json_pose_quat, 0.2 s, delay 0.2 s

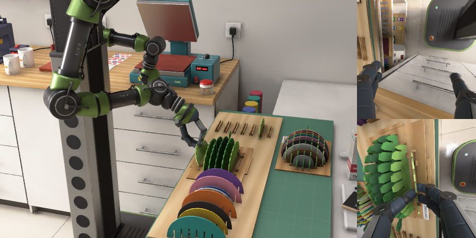R 368 -85 82, 37 0 -93, -93 1 -37, 0, tips 0 -7 145, 12 7 147, -12 7 146. L 109 222 111, 31 0 -95, -95 0 -31, 126, tips 0 75 145, 12 -74 147, -12 -74 147. Base. Camera 768 -1591 859, -27 87 -40, 96 29 -2
{"right": {"position": [0.368, -0.085, 0.082], "rotation": [0.135, -0.690, 0.699, -0.135], "gripper": 0.000, "thumb": [0.000, -0.007, 0.145], "index": [0.012, 0.007, 0.147], "middle": [-0.012, 0.007, 0.146]}, "left": {"position": [0.109, 0.222, 0.111], "rotation": [0.111, -0.699, 0.698, -0.110], "gripper": 0.126, "thumb": [0.000, 0.075, 0.145], "index": [0.012, -0.074, 0.147], "middle": [-0.012, -0.074, 0.147]}, "base": [0.000, 0.000, 0.000]}

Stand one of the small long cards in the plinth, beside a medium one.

{"right": {"position": [0.374, -0.085, 0.074], "rotation": [0.135, -0.689, 0.699, -0.136], "thumb": [0.000, 0.011, 0.136], "index": [0.012, -0.009, 0.139], "middle": [-0.012, -0.006, 0.140]}}
